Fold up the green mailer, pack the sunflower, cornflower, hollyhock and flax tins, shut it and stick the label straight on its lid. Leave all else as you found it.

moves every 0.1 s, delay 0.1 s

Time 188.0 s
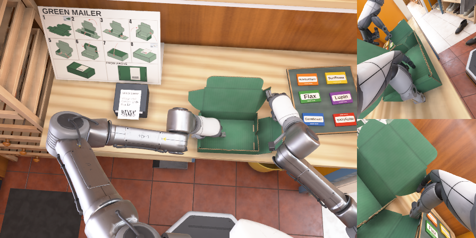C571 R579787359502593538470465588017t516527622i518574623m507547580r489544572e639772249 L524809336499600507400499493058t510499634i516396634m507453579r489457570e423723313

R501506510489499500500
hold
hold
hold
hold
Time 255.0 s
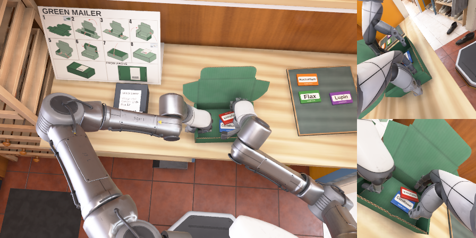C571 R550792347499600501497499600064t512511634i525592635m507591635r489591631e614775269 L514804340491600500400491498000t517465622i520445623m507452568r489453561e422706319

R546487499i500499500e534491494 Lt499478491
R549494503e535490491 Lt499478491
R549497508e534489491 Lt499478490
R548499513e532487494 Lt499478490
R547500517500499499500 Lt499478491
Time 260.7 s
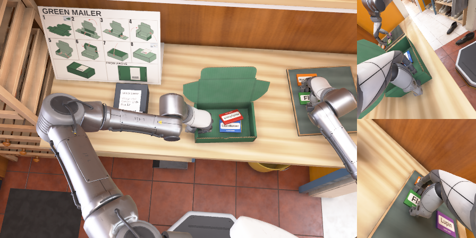C571 R620807375500600500492499600045t513517634i525578635m507577635r489575631e648759265 L515804340491600500400491498000t517465622i520445623m507452568r489453561e422706319

R485471494t501524495r500496499 Lt498478490
R477468490t501524496m499492498 Lt498478490
R469470486t501524496e497499506 Lt498478491
R463474482500501500500t501525496e494502505 Lt498478490
R460481476t501525496r500499500 Lt498478490
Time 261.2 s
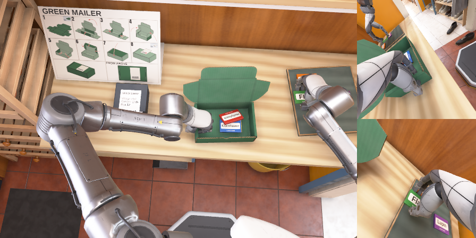C571 R609793370500600501492499600044t513516634i525577635m506577635r489572631e648759265 L515804340491600500400491498000t517465622i520445623m507452568r489453561e422706319

R459487471499501500500t501525495m500493498 Lt498478490
R458492467499501500500t501525495 Lt498478490
R457494466499502500500t501525495 Lt498478490
R457495467t501525495 Lt498478490
R456496469499501500500t501525495 Lt498478490
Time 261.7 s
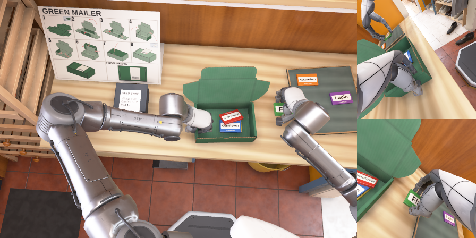C571 R586787355500600501496499600044t513517634i525577635m506577635r489572631e641765263 L515804340491600500400491498000t517465622i520445623m507452568r489453561e422706319

R454497475500501500500t501525495 Lt498478490
R452499482500501500500t501525495 Lt498478490
R450502490499501500500t500525495 Lt498478490
R450505496499501500500t500525495e463506518 Lt498478490i504521485
R453509500t500525495e465503516 Lt498478490
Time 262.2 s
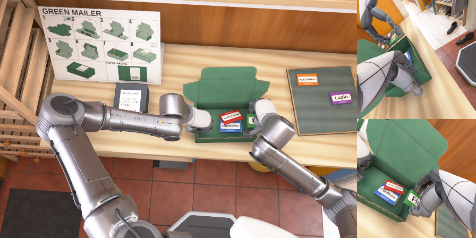C571 R561788346500600500498500600044t513517634i525577635m506577635r489572631e624773266 L515804340491600500400491498000t517465622i520445623m507452568r489453561e422706319

R458512502t500525495e468503511 Lt498478490
R468518502500500500500t500525495e475503505 Lt498478490
R478523502t500525495i499485497e484504501 Lt498478491
R488524501t500525495e492504497 Lt498478490
R495521500t500525495e497503495 Lt498478490
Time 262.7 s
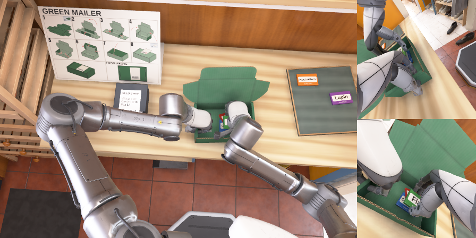C571 R543797348501600500498500600044t513517634i525577636m506577635r489572631e610775271 L514804340491600500400491498000t517465622i520445623m507452568r489453561e422706319

R499512499t500525495e500501496 Lt498478490
Rt500525495 Lt498478491
Rt500525495 Lt498478490
Rt500525495 Lt498478490
Rt499525495 Lt499483494i503516490
Rt499525495r500500501 L499498499500500498500t499494498i501506497
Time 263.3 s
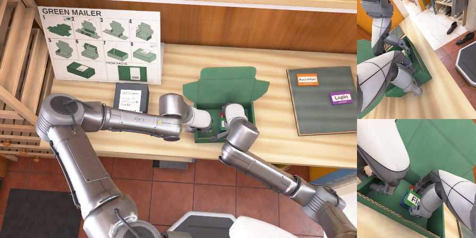C571 R542801348501600500498500600044t513516634i525577636m506577635r489572630e609776269 L514804340491600500400491498000t517465622i520445623m507452568r489453561e422706319

Rt499525495 L497497499500499496500t500501500i500499500
Rt499525495 L496497499501498495500
Rt499525495 L496496498501498496500t500501500
Rt499525495 L496492498500498497500t500502500i500501499
Rt499525495r500499500 L497487499500497497500t499504500i500500498
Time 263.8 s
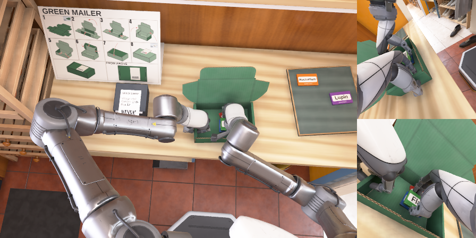C571 R542801348501600500498500600044t513517634i525577636m506577635r489573631e609776269 L513803340498600500400498495004t517466622i520441624m507452568r489453561e418707316

Rt499525495 L498480501499493498500t499506500i499494498m500501504r500501503
R502501499t499525495 L496476504497489499500i498489498m500501506r500502506
R498495499500500503500t499525495 L493480509493485496500i498489499m499500507r500503507
R493489499499500506500t499525495 L490487514491481492500t500500501i499494501m499500507r500502507
R488487498499500510500t499525495 L489491516490478489500t500498500i500499501m500500506
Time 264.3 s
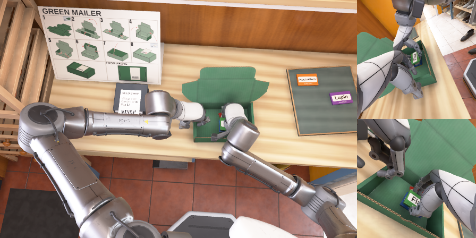C571 R541800348498600500498500600044t513517634i525577636m506577635r489573631e608776269 L510793343505600493403503476015t516472622i518429622m507452574r489456567e412704312

R484488498500500513500t499525495 L488492516490477489500t500497500m500500502r500500503
R482491498500501514500t498525495e495504495 L487493516490477489500t500497500m500500502
R480493498500501515500t498525495e501501499 L487493515490477489500m500500502
R480494499500500516500t498525495e506499501 L487494515490477489500m500500502
R481496499500500517500t498525495e504501496 L488494515490477490500
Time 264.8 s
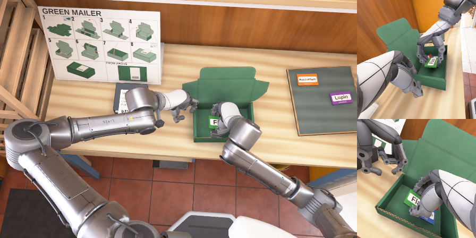C571 R530795348474596500499500600044t513517634i525577636m506577635r489573631e606777267 L504789352530593481424512436011t516469622i518430623m507453579r489457571e404708302

R485502498499500516500t498525495 L487494515490477490500
R490508498500500514500t498525495 L487493514490477489500
R495510498500500508500t498525495 L488494514490477489500
R500510499500500503500t498525495 L489494514490477489500
R501511499t498525495 L489494515490477489500
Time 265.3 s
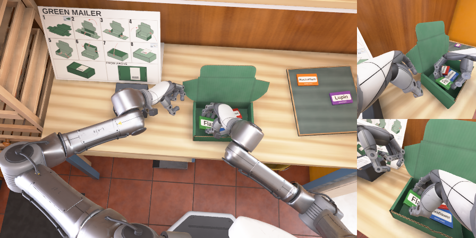C571 R523798347453589499499500600044t513517634i525577636m506577635r489573631e607779262 L498785361556581481460507409011t517468622i518430623m507453580r489457571e398719291

R502511499501500499500t498525495 L489494513491479490500
R503508499501500494500t498525495 L494497507495486494500
R504505499501500489500t498525495 L499499502
R503504499501500486500t501520495i499487497m500492498r500498500e500491520
R502505500500500486500t499509498i500493499m500493500e503487526
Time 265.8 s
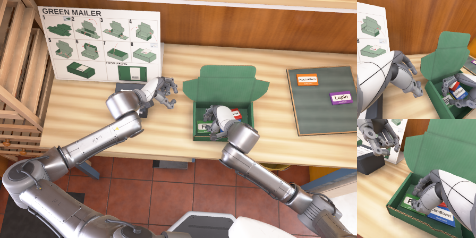C571 R524803347463593500499499600012t517539630i524563633m506571633r489572631e606779262 L495783366569572489484500401011t517468622i518430623m507453580r489457571e398730282

R501505500500500487500t498488504i501508503m500503502r500500501e498490523 L501499499
R499502499500500492500t498488505i501507503m500502502r500497501e495495513
Rt498493504i501503502m500499501r500496500
Ri500497501r500494500
Rt501505500i500496500m500495500r500494500
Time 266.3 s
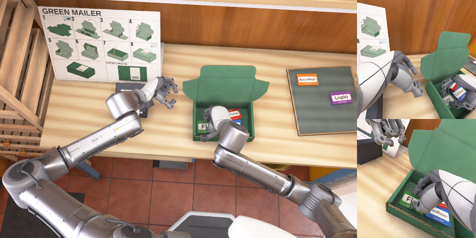C571 R524805348478597500499500600017t516533634i525565635m506568635r489568631e606776270 L495783366568572489484500401011t517468622i518430623m507453580r489457571e398730282

Rt501505500i500496500m500496500r500495500
Ri500495500m500496500r500494500
Rt501503500i500496500m500495500r500494500
Rt501504500i500495500m500495500r500494500
Ri500495500m500495500r500495500
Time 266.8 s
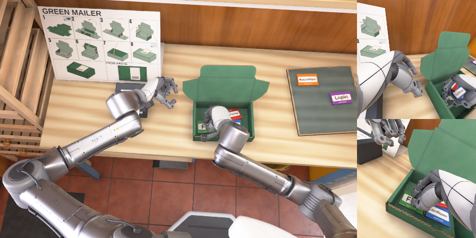C571 R524805348478597500499500600005t517539634i525559635m506561635r489559632e606776270 L495783366568572489484500401011t517468622i518430623m507453580r489457571e398730282

Rt500501500i500498500m500498500r500500499
R503490499t499495500i500509500m500506500r500508499
R507475499500498499500t499491500i500512499m500511500r500508499
R512469497501494497500t498489500i500514500m500513500r500511500
R515472496502489495500t498489500i500513500m500512500r500511500
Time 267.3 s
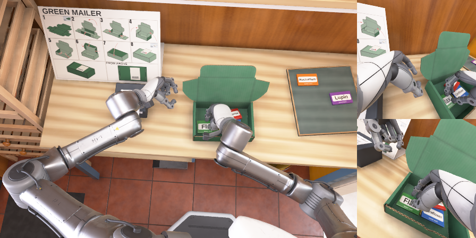C571 R526798347479598500497500600014t516535634i525565635m506566635r489563631e607775272 L495783366568572489484500401011t517468622i518430623m507453580r489457571e398730282

R519478495502484492500t498489500i500513500m500511500r500511501
R521484494502480490500i500509500m500508500r500512501e532479519
R523488494502477490500
R524490494502475491500
R524492494501474493500r500501500
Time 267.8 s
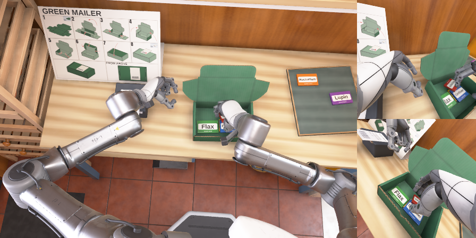C571 R537789345495600500463498593040t514523634i525579635m506579635r489579632e622766279 L495783366568572489484500401011t517468622i518430623m507453580r489457571e398730282

R523495495501473496500
R523498496500472499500
R524499496499472501500
R525499497499472501500 L503501509499502497500
R524499497499473500500 L507505524498504491500
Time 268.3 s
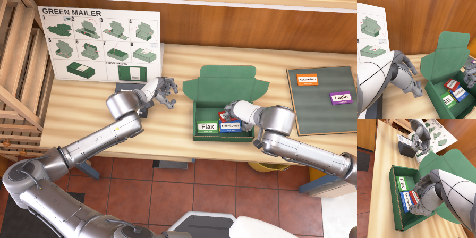C571 R549788342500600500422500563041t514522634i525579635m506579635r489580632e642752282 L495783366569572488484500401011t517468622i518430623m507453580r489457571e398730282

R522500498499476501500 L508506530499504489500
R518500499499480501500 L506505525499501492500e516470540
R516499498500483501500 L505503518499499495500e514486525
R515498496500482500500 L509502512499500496500e514511511
R518499496499478500500 L516500507500501497500
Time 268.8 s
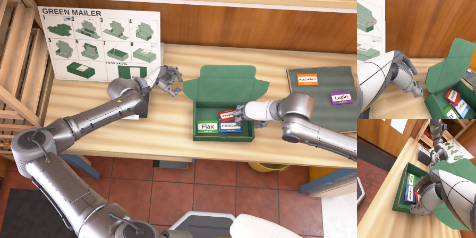C571 R559788341500600501404500527041t514522634i525579635m506579635r489580632e655736285 L500786379579560484480500402011t517468622i518430623m507453580r489457571e404718299

R519499497499478500500 L519501503500500498500
R512499499499487501500 L513500502
L505499500500500500500
L501498498
R500499498500500499500
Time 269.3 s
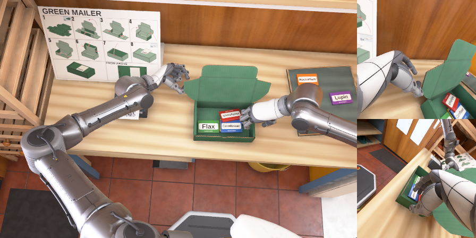C571 R565788340499600500400499503041t514522634i525579635m506579635r489580632e658728287 L505787381580557483479500402011t517468622i518430623m507453580r489457571e409722302

hold
hold
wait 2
R501499499 L502498498
L503498498
hold
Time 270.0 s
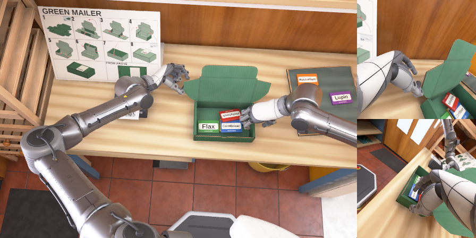C571 R565788340500600500400500503041t514522634i525579635m506579635r489580632e658727287 L505787381580557483479500402011t517468622i518430623m507453580r489457571e409722302

R501500499
hold
Rr500499500
R500502499t501504500i500497500m500497500r500495500
R499507499t501505500i500496500m500495500r500494500
R499512499t501505500i500496500r500494500 Lt500499500
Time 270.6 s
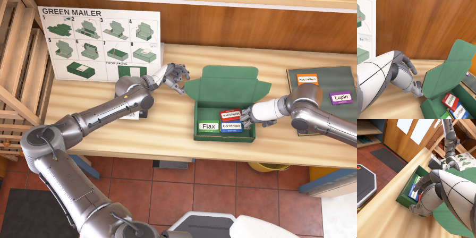C571 R565788340500600500400500503040t514523634i525579635m506579635r489578632e658728287 L506786381580557483479500402011t517468622i518430623m507453580r489457571e409721302

R499516499t501504500i500496500m500495500r500494500
R499520499t501504500i500496500m500495500r500494500
R500524499i500496500m500495500r500494500
R500519498t501504500i500496500m500495500r500494500
Rt501504500i500496500m500495500r500494500
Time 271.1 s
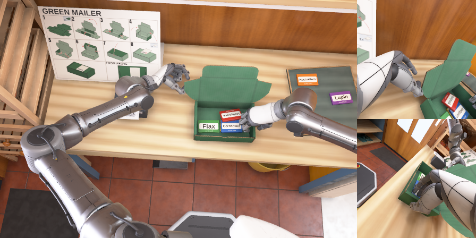C571 R565798340500600500400500503025t515530634i525572635m506571635r489568632e655733286 L506786381580557483479500402010t517468622i518430623m507453580r489457571e409721302

Ri500495500m500495500r500494500
R501499499t501504500i500495500m500495500r500494500
Rt501504500i500495500m500495500r500494500 Lt500501500
Ri500495500m500495500r500499499
Rt501504500i500495500m500495500r500500499
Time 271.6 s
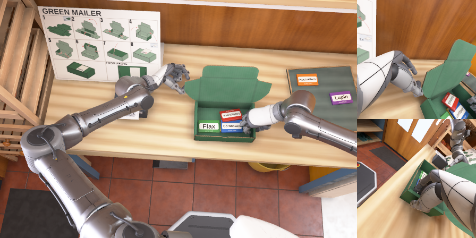C571 R565801340500600500400500503011t516536634i525564635m506562635r489560632e655734286 L506786381580557483479500402010t517468622i518430623m507453580r489457571e409721302

Rt500499500i500495500m500495500
Ri500495500m500500499
R500501499t500502499i500499499m500499499
R500502499t502518495i499493497m500496498r500498499
R500503499t504531488i497487494m500491497r500496499
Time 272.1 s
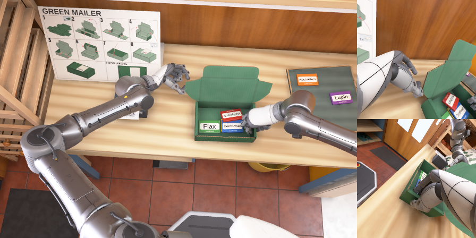C571 R565801340500600500400500503008t516535634i525559636m506560635r489560631e655734286 L506786381580557483479500402011t517468622i518430623m507453580r489457571e409721302

Rt505537483i497482492m500489495r500496498
R500502499t504535484
Rt504534484r500496498
Rt504535483r500497499
Rt504535483 Lt500501500
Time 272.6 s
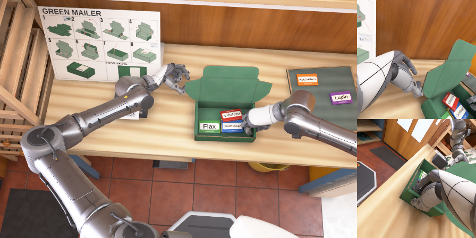C571 R565801341500600500400500504003t517539634i529558635m508558635r489559630e655734286 L506786381580557483479500402011t517468622i518430623m507453580r489457571e409721302

Rt505535483 L504500497500500501500t499504500i499496501e502503500
Rt505535484m498489495 L510502494t499508500i499493500e504514496
Rt505535484i492483492 L510499490t498510500i498490500e501518491
Rt505535483 L505494488t498513502i499489502e496510490
Rt505535483 L500491487500499498500t498512502
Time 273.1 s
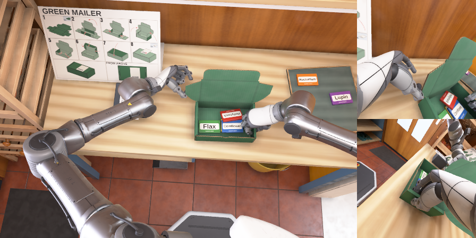C571 R565801340500600500400500504003t517539634i524558635m507559635r489559631e655734286 L508787378579558483479500402023t515476622i517421623m507453580r489457571e409725300

Rt505535483m499489494 L500491486500499497500t498510502
Rt505535483 L502492487500500496500t499507501i500499500
Rt505535483i502484493 L503493489
Rt504535483 L505493490499500497500
Rt504535483 L506493491499500497500t500501500
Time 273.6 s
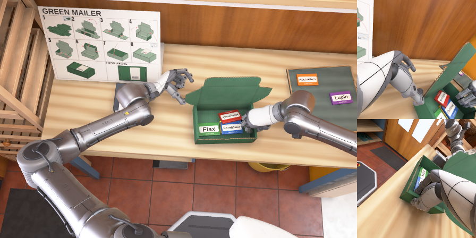C571 R565801340500600500400500502004t517538634i522558634m506559635r489560631e655734286 L508782372582555483479500402037t513487625i516415625m507453580r489457571e405728294

Rt504535483i499485493r500495498 L508493492499500497500t500500499
Rt504535483 L509494493500499497500t501499499
Rt504536483 L510494494500499497500t501498499
Rt504536483i497487494r500496499 L510495496499500498500t501497500
Rt504536483 L510495498500500498500
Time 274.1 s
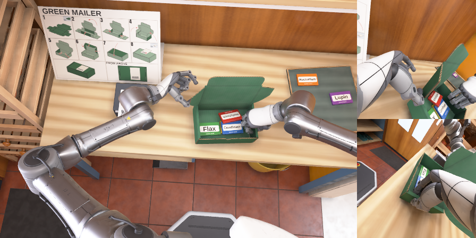C571 R565801340500600500400500503004t516537634i525556634m506558635r489559631e655734286 L512779369585550482480500402036t514486623i516415625m507453580r489457571e405732291

Rt504536483 L510496500500500498500t501498501
Rt504536483 L507497500
Rt504536483 L504499499500499499500
Rt504536483
Rt504536483 L502500499
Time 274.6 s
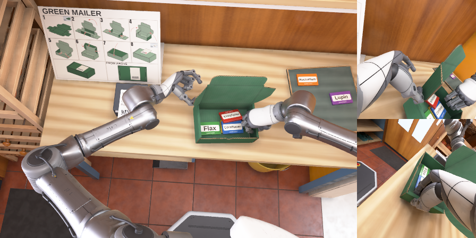C571 R565801340500600500400500503004t516537634i522557634m506558634r489559631e655734286 L515778369586548482479500402032t514482624i516415625m507453580r489457571e406734292

Rt504536483
Rt504536483 L505501499496499500500t501498498i500504498
Rt503536483r500496498 L511504499490498500500t501496498i500505498
Rt503536483 L516505499487497500500
Rt503536483 L517505499486497500500t500497501i500504500
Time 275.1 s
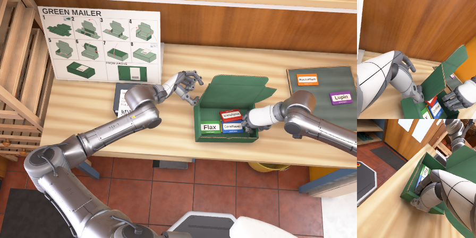C571 R565801340500600500400500503004t516537634i522557634m506558634r489558630e655734286 L518779369586546479481491402027t515479622i517419624m507453580r489457571e408735292

Rt503536483r500498499 L515504499490498500500t500499501i501505500
Rt503537483m500491496r500499500 L512502500t500500502i501505500
Rt503537483 L509501500t500498501i500505500
Rt503537482i500486494 L508500500t500496501i500505500
Rt503536482 L507499500i501505500
